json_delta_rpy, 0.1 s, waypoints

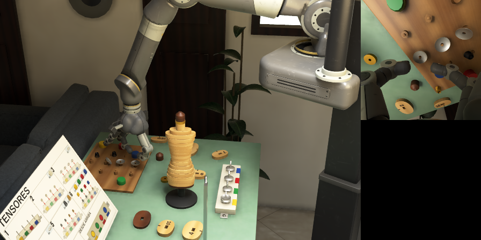R 588 237 58, 0 0 -100, 99 -12 0, 35, tips 0 -31 158, 30 125 157, 0 28 160, -30 122 159. Base. Camera -520 1336 981, 56 -69 -45, -78 -63 -1

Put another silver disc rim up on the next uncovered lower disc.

{"arm": {"position": {"x": -0.1, "y": 2.1, "z": -19.5}, "rotation": {"roll": 0.1, "pitch": 0.0, "yaw": 0.5}, "thumb": {"thumb_x": 0.0, "thumb_y": 1.0, "thumb_z": 0.0}, "index": {"index_x": 0.0, "index_y": -0.6, "index_z": 0.6}, "middle": {"middle_x": 0.0, "middle_y": 0.1, "middle_z": -0.1}, "ring": {"ring_x": 0.0, "ring_y": 3.3, "ring_z": -3.2}}, "base": {"forward": -1.0, "left": 0.0, "turn_left": 0.0}}
